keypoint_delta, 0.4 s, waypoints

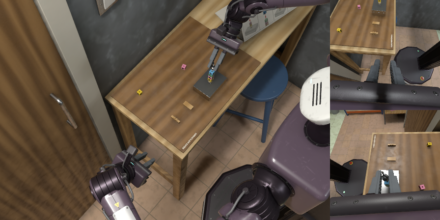R 150 1193 722, -37 73 -57, -83 1 55, 14. L -79 1190 378, 46 70 54, 76 0 -65, 22. Base. Camera 1361, -2 91 42, 100 2 0

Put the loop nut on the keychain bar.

R497505498494499502502498497 L501499501500501499500501499 B500500500
